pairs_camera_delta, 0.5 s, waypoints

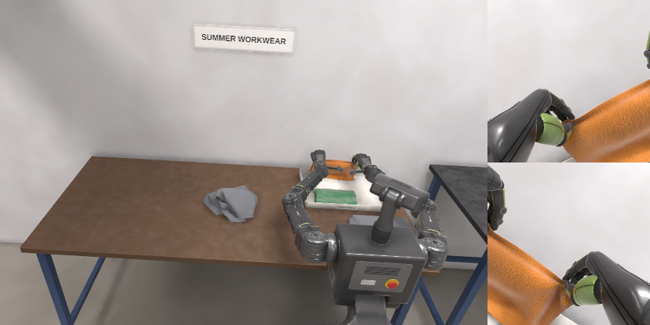R 625 6 2027, -9 22 97, 2 -97 22, 0, tips 19 51 120, 21 62 126, 4 52 123, -12 52 121, -28 54 109. L 432 -13 2031, 10 23 97, -4 97 -23, 0, tips 16 -45 121, 20 -60 125, 4 -59 125, -12 -53 122, -28 -55 110. Base. Camera 1154, 5 -85 -52

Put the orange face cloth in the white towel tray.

R: position x=-3 y=+60 z=-12 rotation rx=-4.8 ry=-0.1 rz=-0.1 thumb thumb_x=+2 thumb_y=+25 thumb_z=-17 index index_x=-1 index_y=-25 index_z=-11 middle middle_x=+1 middle_y=-6 middle_z=-3 ring ring_x=+0 ring_y=+0 ring_z=+0 little little_x=+0 little_y=+0 little_z=+0 | L: position x=-4 y=+63 z=-11 rotation rx=-4.9 ry=-0.4 rz=+0.0 thumb thumb_x=+4 thumb_y=-30 thumb_z=-18 index index_x=+0 index_y=+24 index_z=-10 middle middle_x=+1 middle_y=+11 middle_z=-5 ring ring_x=+0 ring_y=-1 ring_z=+0 little little_x=+0 little_y=+0 little_z=+0 | base forward=+0 left=+0 turn_left=+0.0
